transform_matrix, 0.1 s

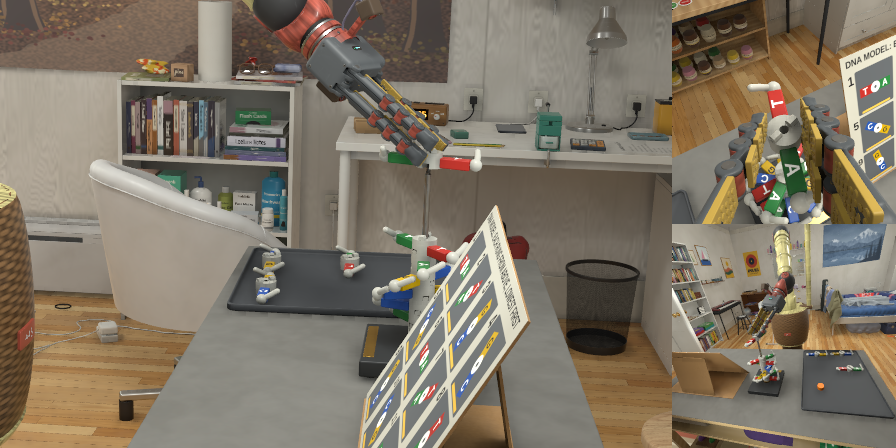R 733 -22 296, 71 -40 -58, -48 -87 1, 30. Camera 696 -1428 527, -5 97 -24, 100 6 3
matrix: 0.515 -0.484 0.707 0.733 -0.276 -0.875 -0.398 -0.022 0.811 0.010 -0.584 0.296; gripper: 0.030

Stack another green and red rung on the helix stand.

matrix: 0.516 -0.483 0.708 0.732 -0.274 -0.875 -0.398 -0.022 0.812 0.011 -0.584 0.289; gripper: 0.000
